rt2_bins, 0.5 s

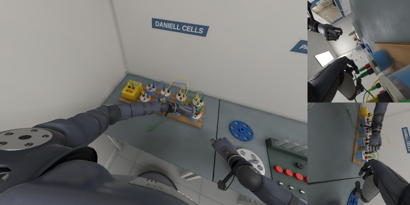R 409 -244 122, 49 -35 -80, 58 82 0, 9, tips 18 30 107, 18 64 108, 6 44 74, -10 40 66, -21 39 60. L 608 -73 130, 83 -52 -22, 53 85 0, 4, tips 16 -33 105, 19 -60 108, 7 -45 62, -10 -43 56, -22 -42 51. Base. Camera 119 25 752, 56 21 -80, 35 -94 0

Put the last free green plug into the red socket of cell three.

0 131 203 128 150 159 126 232 128 128 128 128 128 128 128 128 128 128 128 128 128 128 128 100 174 154 131 132 133 233 129 129 129 128 127 128 128 129 136 128 130 135 128 130 133 128 128 128
